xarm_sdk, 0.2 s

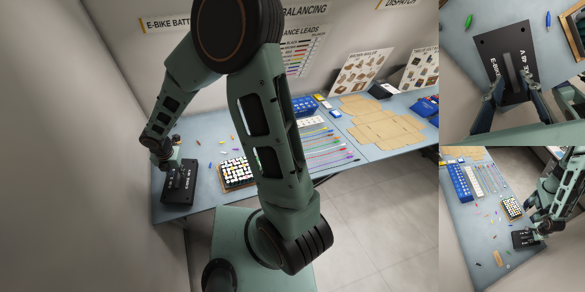R 242 363 125, 0 0 -100, 5 -100 0, 39. Base. Camera -9 142 752, 56 6 -83, 10 -99 0
arm.set_servo_cartesian([242.4, 362.8, 125.4, -179.8, -0.1, 3.1])
arm.set_gripper_position(241)
base.move(0.0, 0.0, 0.0)

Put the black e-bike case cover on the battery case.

arm.set_servo_cartesian([243.4, 362.9, 120.4, -179.8, -0.1, 3.1])
